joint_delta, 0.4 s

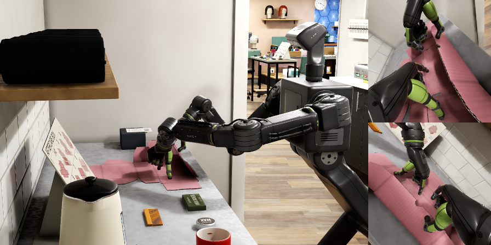R joints 34 23 -19 115 29 -90 13, 525 -159 61, 17 4 -98, 93 31 18, 29, tips 12 18 113, 15 81 113, 6 44 74, -10 40 66, -22 39 60. L joints 79 10 -82 56 103 -56 -41, 579 -50 10, 1 -5 -100, -20 98 -5, 79, tips 18 20 118, 18 -104 124, 6 -43 74, -10 -40 66, -21 -39 60. Torso joints 395. Base. Camera 816 1769 576, -17 -97 -20, -99 17 0

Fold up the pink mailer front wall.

R514541555592573404514504t502496499i501500500m500500500r500500500l500500500 L490489488483495491488485t497496502i504513503m500500500r500500500l500500500
